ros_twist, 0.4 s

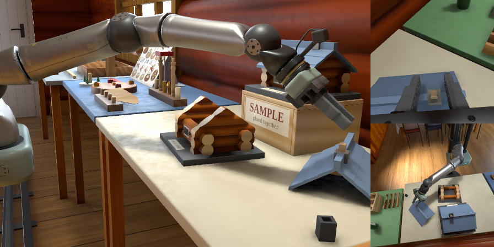R 687 -555 143, 46 -63 -63, -81 -59 0, 34. Base. Camera 116 -1075 317, 40 88 -25, 91 -41 1

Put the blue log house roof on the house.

twist: {linear: {x: 0.001, y: 0.001, z: -0.090}, angular: {x: 0.00, y: 0.00, z: 0.02}}
gripper: {position: 0.034}
cmd_vel: {linear: {x: 0.000, y: 0.000}, angular: {z: 0.000}}
